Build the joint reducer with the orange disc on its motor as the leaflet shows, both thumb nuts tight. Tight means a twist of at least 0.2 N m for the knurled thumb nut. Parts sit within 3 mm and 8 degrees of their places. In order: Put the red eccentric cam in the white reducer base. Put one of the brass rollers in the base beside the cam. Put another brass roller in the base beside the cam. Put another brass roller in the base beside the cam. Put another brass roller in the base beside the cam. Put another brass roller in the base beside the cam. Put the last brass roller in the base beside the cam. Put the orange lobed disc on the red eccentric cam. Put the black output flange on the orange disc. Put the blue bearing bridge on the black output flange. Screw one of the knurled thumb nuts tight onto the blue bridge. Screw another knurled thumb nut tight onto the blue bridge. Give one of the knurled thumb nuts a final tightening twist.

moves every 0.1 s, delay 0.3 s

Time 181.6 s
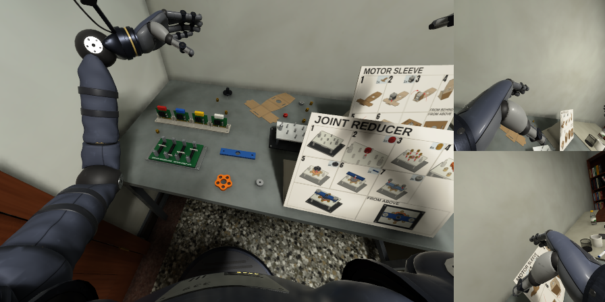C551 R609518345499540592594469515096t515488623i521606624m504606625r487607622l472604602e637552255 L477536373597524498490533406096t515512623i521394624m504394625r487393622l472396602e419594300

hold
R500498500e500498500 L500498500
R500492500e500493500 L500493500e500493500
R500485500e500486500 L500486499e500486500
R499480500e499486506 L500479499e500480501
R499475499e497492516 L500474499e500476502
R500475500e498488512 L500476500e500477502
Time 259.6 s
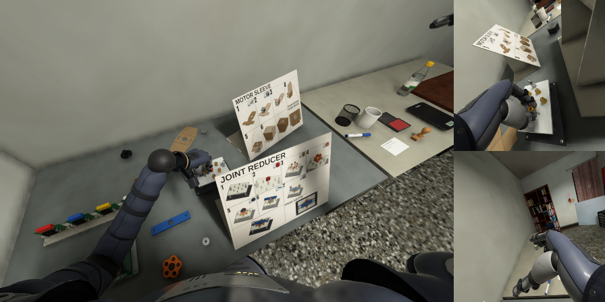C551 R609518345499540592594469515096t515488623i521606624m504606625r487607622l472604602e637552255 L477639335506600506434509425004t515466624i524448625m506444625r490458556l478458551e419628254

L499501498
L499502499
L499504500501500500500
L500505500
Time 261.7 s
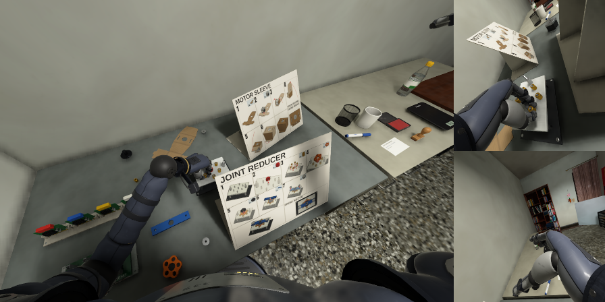C551 R609518345499540592594469515096t515488623i521606624m504606625r487607622l472604602e637552255 L477645334506600507434510425006t515467624i524447626m507443626r490457556l478458551e418628251

L491474500501499499500t500511500i500481500m500485500r500500504l501503503e497498505
L480471500503497497500t500508500i500485500m500488500r500501504l500501504
L467473500506496495500r500503504l500501503
L456478500509495493500r500503504l500500506
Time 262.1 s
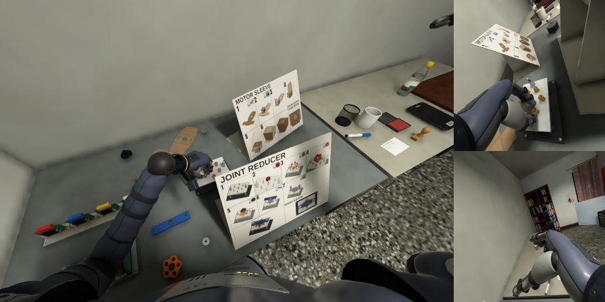C551 R609518345499540592594469515096t515488623i521606624m504606625r487607622l472604602e637552255 L476640334507600507434510425019t515473624i525440625m507437625r490457557l478459551e418628253

L450485500510494492500r500501504
L448491499508493494500r500499503e477493465
L448496500505492497500r500500502e481492471
L449501502502492499500r500500502e482491478
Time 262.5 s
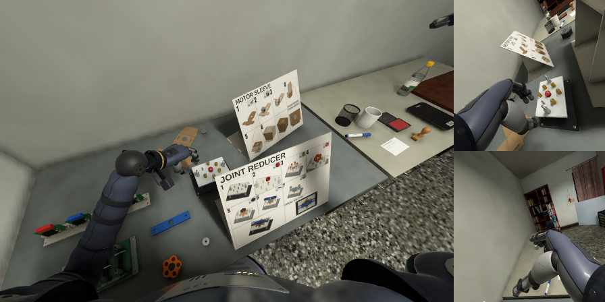C551 R609518345498540592594469515096t515488623i521606624m504606625r487607622l472604602e637552255 L461629335514597519441524423036t515479624i524428625m507428625r490460563l478461557e410626247

L449506502500492500500e484491482
L450511502500492500500e487492483
Re500499499 L451517502498492501500e490493486
L453521502495492502500e491493492
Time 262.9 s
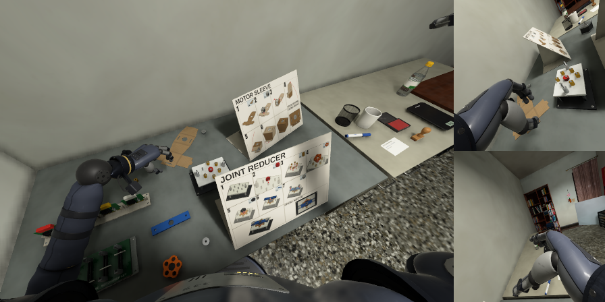C551 R609518345498540592594469515096t515488623i521606624m504606625r487607622l472604602e637552255 L438628335516595527452531418036t515479624i524428625m507428625r490460565l478460559e400622234

L457525502491493504500e490492500
L460528503488494506500e489492508
L464527503489495506500
L470524502492496504500
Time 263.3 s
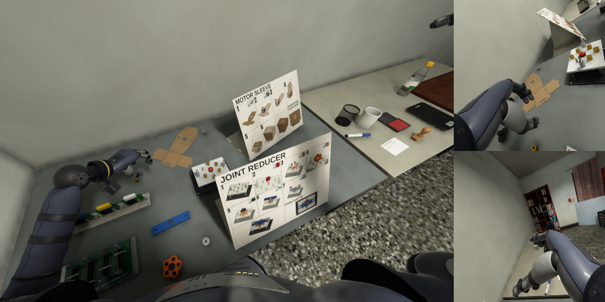C551 R609518345499540592594469515096t515488623i521606624m504606625r487607622l472604602e637552254 L414637335510597521462523410036t515479624i524428625m507428625r490460566l478460559e394618229

L478517501495497502500
L486510500
L493505500
L497502501500500501500
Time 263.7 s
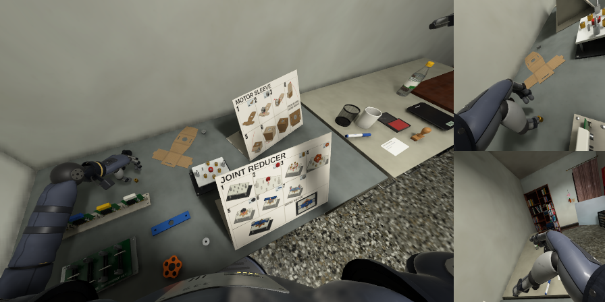C551 R609518345499540592594469515096t515488623i521606624m504606625r487607622l472604602e637552254 L400648336504600509467509406036t515479624i524428625m507428625r490460566l478460559e391616232

hold
hold
hold
L500507499t500495500i499503500m500504500
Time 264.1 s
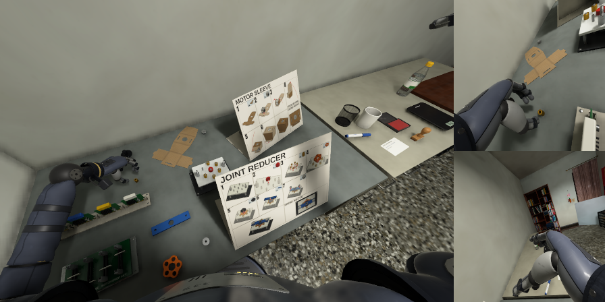C551 R609518345499540592594469515096t515488623i521606624m504606625r487607622l472604602e637552254 L398649336503600508467509406036t515479624i524428625m507428625r490460566l478460559e391615232

L500516500
L500520500m500504500
L500519500t500496500i500503500m500504500
L501515500t500496500m500504500
L500510500i500503500m500504500
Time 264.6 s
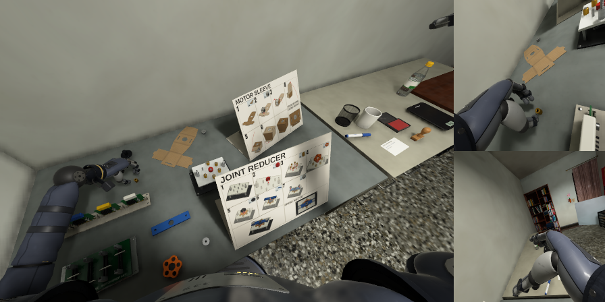C551 R609518345499540592594469515096t515488623i521606624m504606625r487607622l472604602e637552254 L398654336503600508467509406029t515475624i524430625m507431625r490460566l478460559e392616232

L500505500t500496500i500503500m500504500
Lt500496500m500504500
Li500503500m500504500
Lt500496500i500503500m500504500
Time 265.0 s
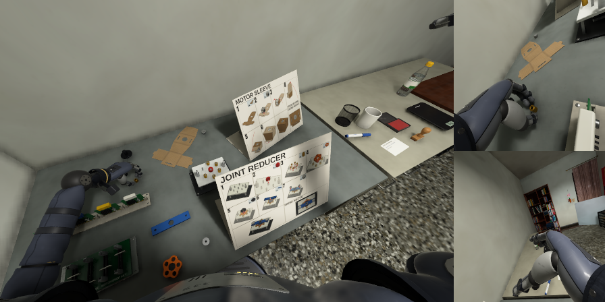C551 R609518345499540592594469515096t515488623i521606624m504606625r487607622l472604602e637552254 L398659336503600508467509406021t515471624i524433625m507435625r490460566l478460559e393618232

Lt500496500m500504500
Lt500496500i500503500m500504500
Lt500496500i500503500m500505500
Lt499500500i500503501m500502500
